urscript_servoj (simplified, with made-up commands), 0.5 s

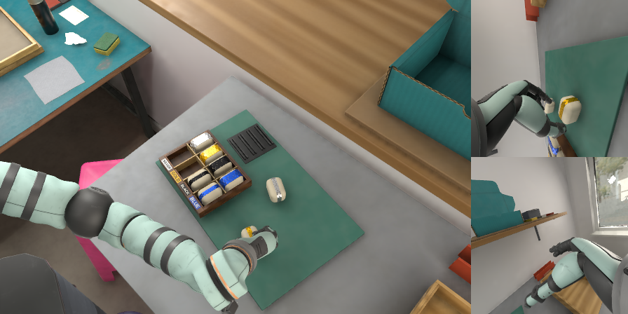R joints -47 111 74 140 -154 69 -48, 451 -254 400, 69 56 -45, 67 -73 12, 81, tips 13 -10 103, 18 89 104, 3 90 105. L joints 59 -10 -40 62 20 -127 73, 544 -15 62, 4 65 -76, -100 7 0, 29, tips 12 -10 104, 13 -68 105, 5 -36 62. Torso joints 250. Base. Camera 406 -331 863, 20 52 -83, 90 -43 -6
right: servoj([-0.8138, 1.9452, 1.2922, 2.4461, -2.6959, 1.1976, -0.8364])
right: rq_move(0)
right: set_thumb([0.013, -0.010, 0.103])
right: set_index([0.018, 0.089, 0.104])
right: set_middle([0.003, 0.090, 0.105])
left: servoj([1.0309, -0.1741, -0.6933, 1.0883, 0.3546, -2.2122, 1.2768])
left: rq_move(163)
left: set_thumb([0.012, -0.010, 0.104])
left: set_index([0.013, -0.068, 0.105])
left: set_middle([0.005, -0.036, 0.062])
set_torso([0.250])
set_base([0.000, 0.000, 0.0000])

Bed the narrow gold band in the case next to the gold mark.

right: servoj([-0.8152, 1.9455, 1.2907, 2.4464, -2.6983, 1.1967, -0.8343])
left: servoj([1.0485, -0.1197, -0.7964, 1.0633, 0.4489, -2.1803, 1.3449])
left: rq_move(178)
left: set_thumb([0.013, -0.014, 0.104])
left: set_index([0.013, -0.064, 0.105])
left: set_middle([0.005, -0.037, 0.062])
